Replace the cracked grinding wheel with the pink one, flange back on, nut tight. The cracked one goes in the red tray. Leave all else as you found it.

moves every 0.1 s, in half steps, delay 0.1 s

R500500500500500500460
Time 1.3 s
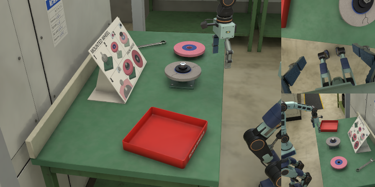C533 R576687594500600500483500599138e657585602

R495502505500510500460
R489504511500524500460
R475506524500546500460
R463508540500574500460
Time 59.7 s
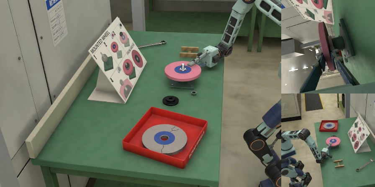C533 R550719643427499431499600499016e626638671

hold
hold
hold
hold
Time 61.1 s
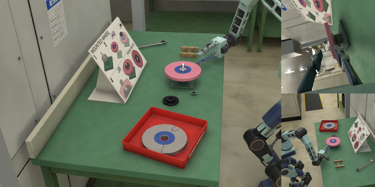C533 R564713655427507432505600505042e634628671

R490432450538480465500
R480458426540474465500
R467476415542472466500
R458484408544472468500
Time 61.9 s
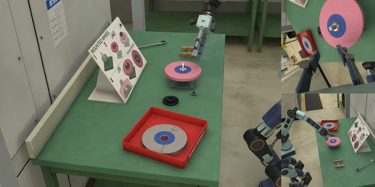C533 R553696626471576442534565568057e635596626

R416506410549478480500
R413512413550480484500
R418522418547480488500
R422536421544482489500
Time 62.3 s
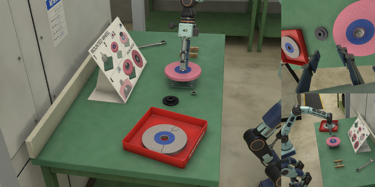C533 R533698604493597475526526593057e617605605

R434564435537486493500
R454584457526490496500
R477578479513494497500
R495560497
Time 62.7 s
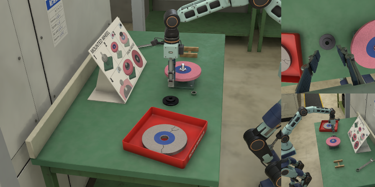C533 R520712591500600499517501599057e604620593

R503532505499500502500
R501510502
hold
hold
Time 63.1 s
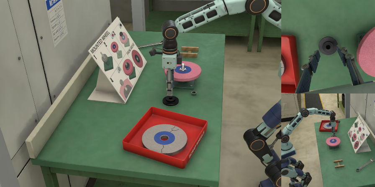C533 R520718591500600500516500599057e604621593

R502518501
R502536501
R500546500
R500542500
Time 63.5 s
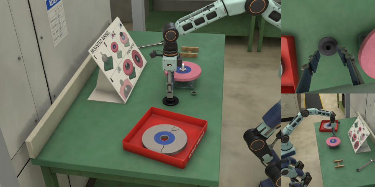C533 R520723591500600500516500599057e602623592

R500532500
R500520500
R500510500
hold
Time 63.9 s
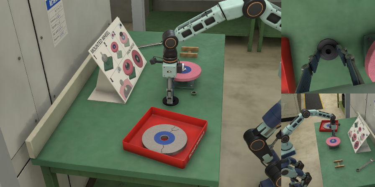C533 R520729591500600500516500599057e601625592

hold
R500498500500500500460
R500498500500500500460
R499500502500500500460
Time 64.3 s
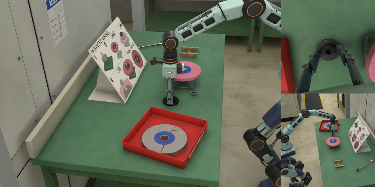C533 R520729591500600500516500599052e601625592

R499500502500500500460
R500500500500500500490
R500500500500500500490
R500500500500500500490
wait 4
R500478500
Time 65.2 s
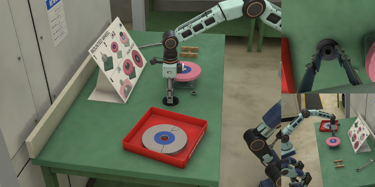C533 R520729591500600500516500599042e601625592

R500452500
R500418500
R503396505500498500500
R507384514500492500500
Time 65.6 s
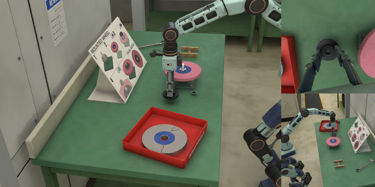C533 R520714591500600500516500599042e605619593

R513392528500484500500
R525420554500468500500
R539452581500450500500
R546476601500440500500
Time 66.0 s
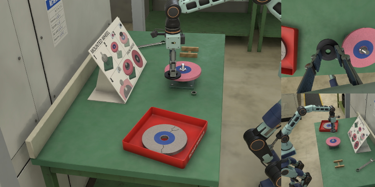C533 R525696603500600500491500600042e612610600

R551490611501436498500e535468547
R550500608501434498500e531474546
R545504597501442498500
R533512571502458499500
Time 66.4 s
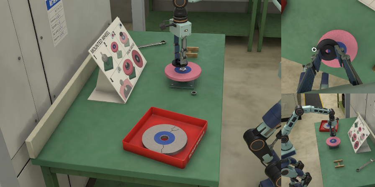C533 R536696626500600500446500584042e619603611

R519518538500474500500
R509514515
hold
hold
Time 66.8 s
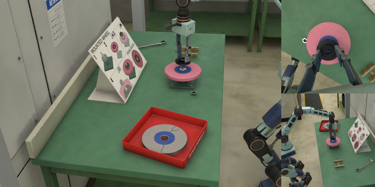C533 R538699631500600499437500578042e620603613

hold
R499512502
R501526502
R502540501
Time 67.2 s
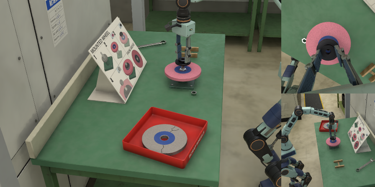C533 R538701632500600500437500578042e620603613

R500542500
R500532500
R500520500
hold
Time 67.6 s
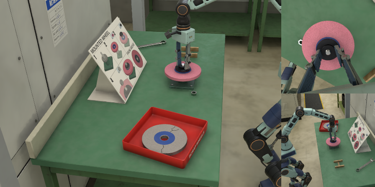C533 R538709632500600500437501578042e618605614

R500500500
hold
hold
R500502500500498500514
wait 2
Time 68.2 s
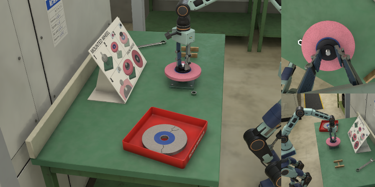C533 R538710632500600499437501577051e617606614

hold
hold
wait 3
R500478500
R501458496500498500500
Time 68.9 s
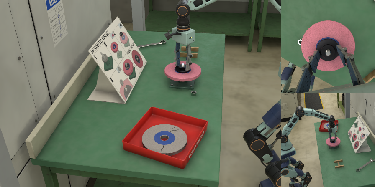C533 R538708632500600499437501577056e618605614

R509454475500482500500
R517464451500462500483
R529480423502440501500
R535498406500424500500
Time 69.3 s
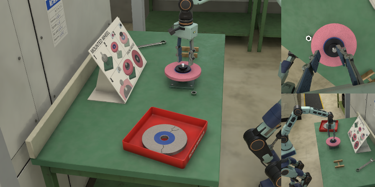C533 R542700622500600500418500558043e624600611

R534520402501420498500
R529536415501430498500
R519546445500456500500
R508544477500482500500
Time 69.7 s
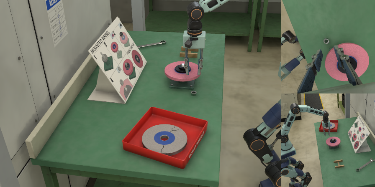C533 R548707604500600501401500511039e627598607

R503528497
R500510500498500499500
hold
hold
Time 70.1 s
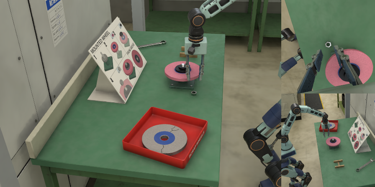C533 R549710603500600500400500509039e626598608

R500520500500496500500
R500540500500490500500
R500558500
R499564502500498500500
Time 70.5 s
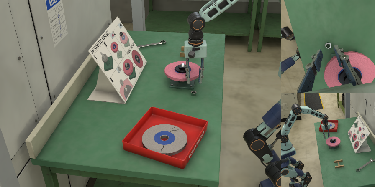C533 R549718603500600500400500505039e623601608

R501564502
R500554500
R500538500
R500524500
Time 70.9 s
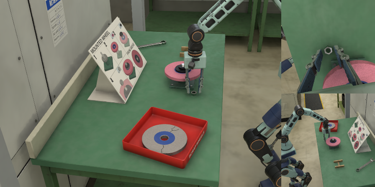C533 R549730604501600500400501505039e617605608

hold
hold
hold
R500500500500500500460
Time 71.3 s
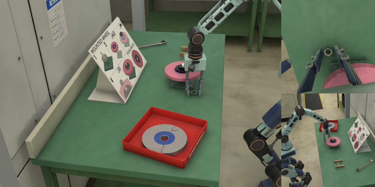C533 R549731604500600500400500505039e617606608

hold
hold
hold
hold
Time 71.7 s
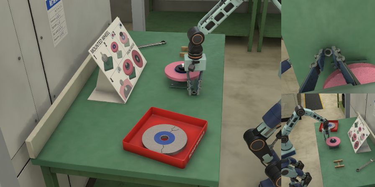C533 R549731604500600500400500505023e617606608

hold
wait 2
R500478500
R500452500
R500424500
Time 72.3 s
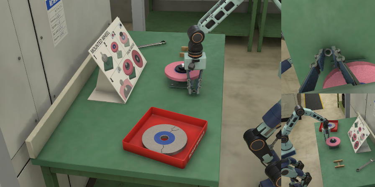C533 R549726604500600500400500505023e619603608

R498404499
R500398500
R499404502500496500500
R493422519500482500500
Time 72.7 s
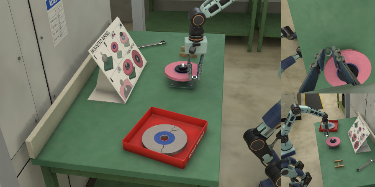C533 R549704604499600500400499503023e628597608

R485450542501462498500
R476476568501440498500
R469492585501424498500
R468502591500418500500
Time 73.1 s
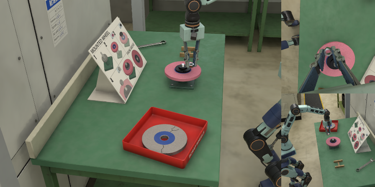C533 R544697617501600500407501462023e627599615

R468508589500420500500
R477516564500442500500
R486520536499466502500
R494512513501486502500
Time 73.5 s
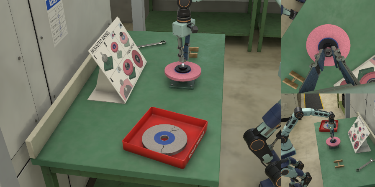C533 R538700631501600500433500426023e622604624

R499504504502496501500
hold
hold
R500510500
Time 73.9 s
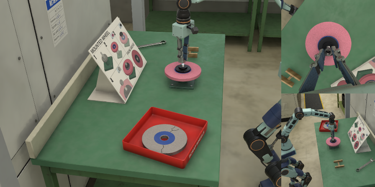C533 R538701632500600500434501425023e621604624

R500522500
R500526500
R500520500
R501510498
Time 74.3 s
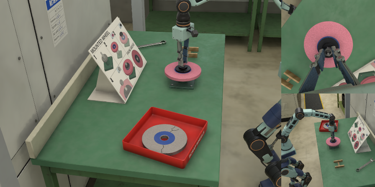C533 R538705632500600500434501425023e620605624

R500504500
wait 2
R500504500500522500500
R500504500500550500500
R500504500500578500500
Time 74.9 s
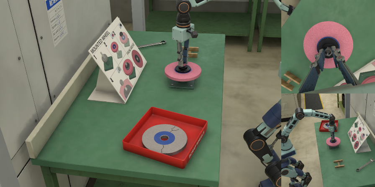C533 R538705632500600500425500433023e620605623

R500504500500600500500
R500504500500610500500e494498467
R500504500500610500500
R500504500500612500500
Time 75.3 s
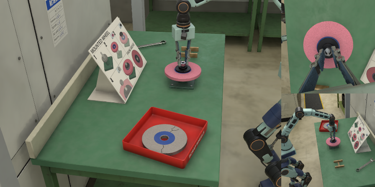C533 R538706632500600500400500501023e619605617

R500504500500612500500
R500504500500612500500
R500504500500612500500
R500504500500612500500
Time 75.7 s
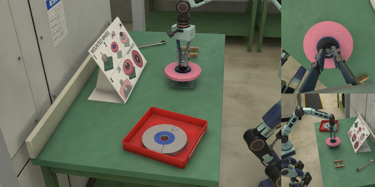C533 R538706632500600500427500568023e618605613

R498504499500610500500
R498504499500612500500
R498504499500610500500
R498504499500610500500
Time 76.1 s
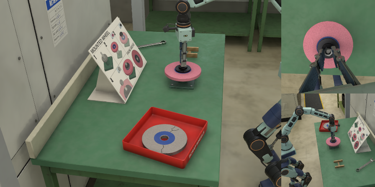C533 R538706632500600500512500599023e617605607

R498504499500610500500
R498504499500612500500
R498504499500612500500
R498504499500610500500
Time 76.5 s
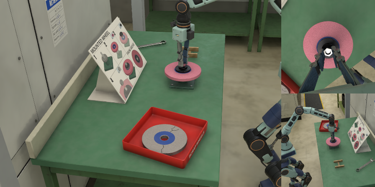C533 R538706632500600500582500558023e615607602

R498504499500612500500
R498504499500612500500e490512466
R498504499500610500500
R498502499500612500500
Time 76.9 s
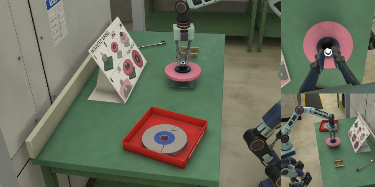C533 R538706632500600500598500478023e613609595

R498502499500612500500
R499502498500610500500
R499502498500602500513
R499502498500564500500
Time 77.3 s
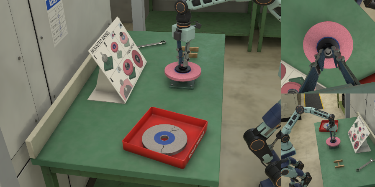C533 R538706632500600500549500413023e611612590

hold
R501502502500504500500
R501500502
hold
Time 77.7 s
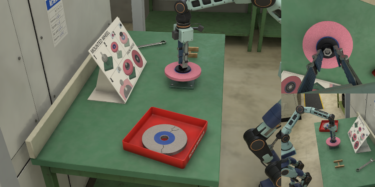C533 R538706632500600500532500405036e611612589

hold
R500500500500450500500
R500500500500402500500
R500498500500388500500
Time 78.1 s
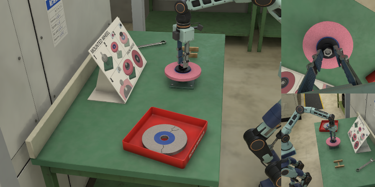C533 R538706632500600500555500416036e612612590

R500500500500386500500
R500500500500388500500e509488521
R500500500500388500500
R499500498500386500500
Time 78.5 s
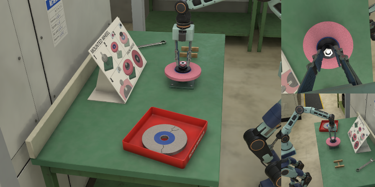C533 R538706632500600500599500488036e614609596

R500498500500386500500
R500500500500386500500
R499500502500386500500
R499500502500388500500
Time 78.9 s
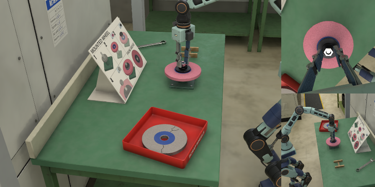C533 R538706632500600500565500576036e616606603

R500498500498386499500
R502498501500386500500
R500500500500384500500
R501500498500384500500
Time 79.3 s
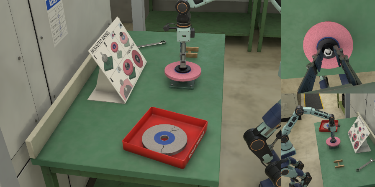C533 R538706632500600500495500600036e617605608

R500500500500386500500
R502500501500386500500
R499500502500386500500
R499500502500384500500
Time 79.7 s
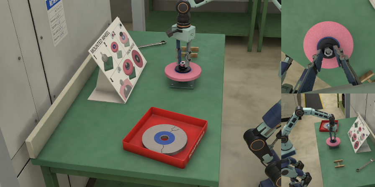C533 R538706632500600500414500551036e619604615

R500500500500386500500
R500500500500388500500
R500500500500386500500e504502518
R500500500500386500500
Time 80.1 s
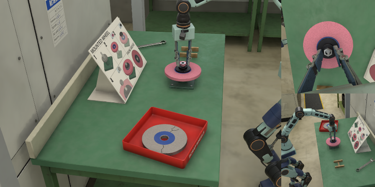C533 R538706632500600500405500468036e620605620

R501500498500392500463
R500500500500436500500
R500500500500478500500
R500500500
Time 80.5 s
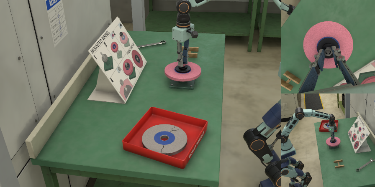C533 R538706632500600500434500425023e620605623

hold
hold
R500500500500550500500
R500500500500598500500
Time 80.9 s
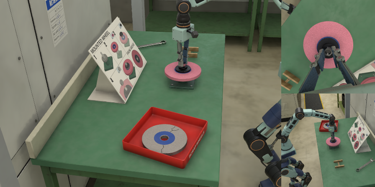C533 R538706632500600500424500435023e620605623

R500500500500614500500
R501500498500616500500
R501500498500614500500
R501500498500614500500
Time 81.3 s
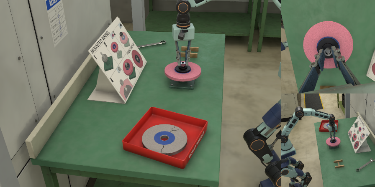C533 R538706632500600500401500516023e619605617

R500500500500614500500
R500500500500614500500
R500500500500616500500
R499500498500614500500
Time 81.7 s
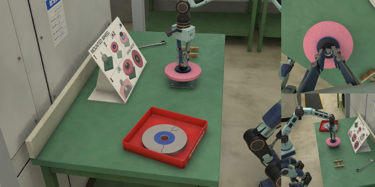C533 R538706632500600500450500587023e618605612

R499500498500612500500
R498500499500614500500
R498500499500614500500
R498500499500614500500
